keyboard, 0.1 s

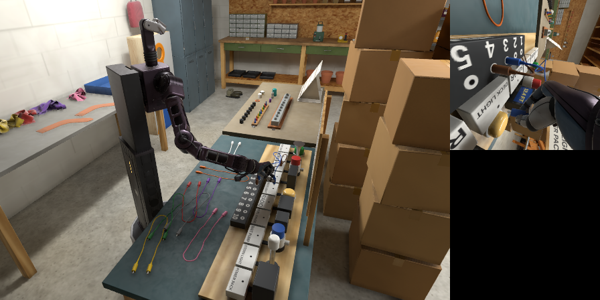R 205 743 1018, 74 62 -26, 34 0 94, 2, tips 13 29 105, 13 50 106, 6 38 53, -8 36 47, -18 35 43. Base. Camera 838, -1 50 87, 100 2 0

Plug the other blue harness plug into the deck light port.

> f1 x2 thumb 0 -4 2 index -1 4 2 ring 0 0 -1
